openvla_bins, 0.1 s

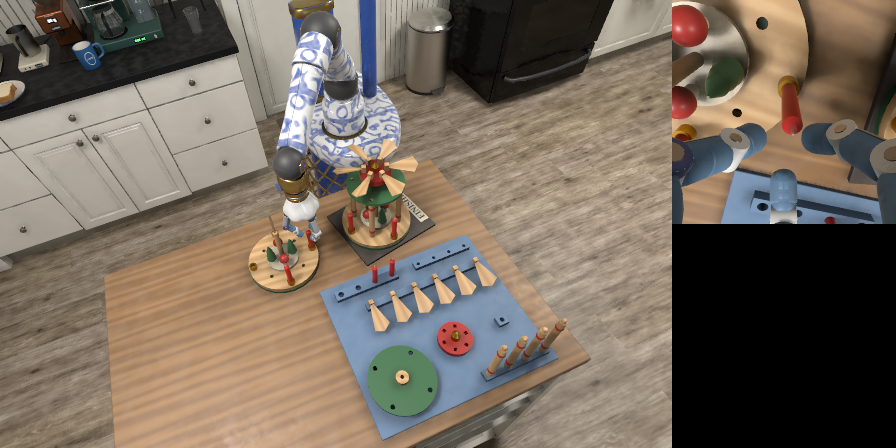R -76 20 1150, 12 62 78, 98 -20 0, 27, tips 0 -21 146, 18 11 146, -19 11 146. Base. Camera 1033, -8 -61 -79

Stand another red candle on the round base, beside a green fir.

134 139 116 128 128 128 67 128 128 128 128 128 129 128 128 129 128 128 128
